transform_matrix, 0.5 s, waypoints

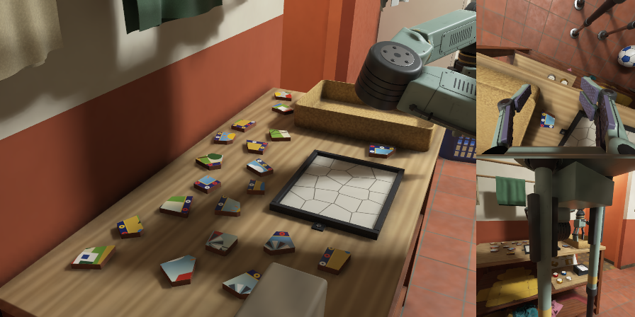R 347 -336 107, 0 0 -100, -5 100 0, 84. Base. Camera 707 776 560, 14 -87 -47, -99 -16 0
matrix: -0.999 -0.047 0.005 0.347 -0.048 0.999 -0.001 -0.336 -0.005 -0.001 -1.000 0.107; gripper: 0.084
base: 0.000 0.000 0.000

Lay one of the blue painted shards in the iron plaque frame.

matrix: -0.783 -0.621 -0.006 0.470 -0.621 0.783 -0.002 -0.324 0.006 0.002 -1.000 0.052
